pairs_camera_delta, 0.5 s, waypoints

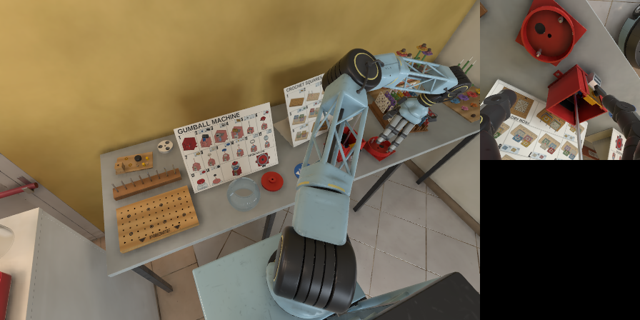R 652 -148 1049, -30 44 85, -43 73 -53, 124, tips 0 -75 176, 30 124 157, 0 73 178, -30 124 157. Base. Camera 920, 0 -60 -80

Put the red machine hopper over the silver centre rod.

position x=+64 y=+58 z=+84 rotation rx=+4.8 ry=-7.0 rz=+10.0 grip=+1 thumb thumb_x=+0 thumb_y=-1 thumb_z=+0 index index_x=+0 index_y=+0 index_z=+0 middle middle_x=+0 middle_y=+0 middle_z=+0 ring ring_x=+0 ring_y=+0 ring_z=+1 | base forward=+0 left=+0 turn_left=+0.0
